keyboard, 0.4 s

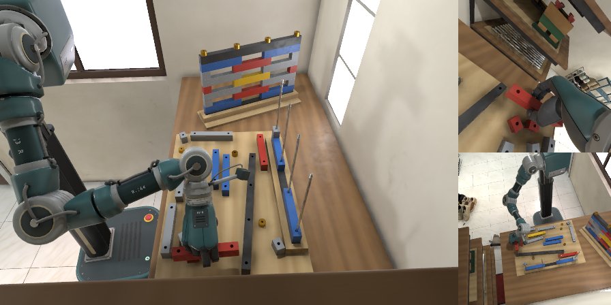R -57 651 336, 0 100 0, 9 0 -100, 17, tips 15 30 124, 23 62 125, 6 62 125, -9 40 60, -21 40 54. Base. Camera 743, -1 70 72, 100 2 0

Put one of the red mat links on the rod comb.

> d29 r42 w44 q15 x15 ring -1 1 -2 little -1 1 -3
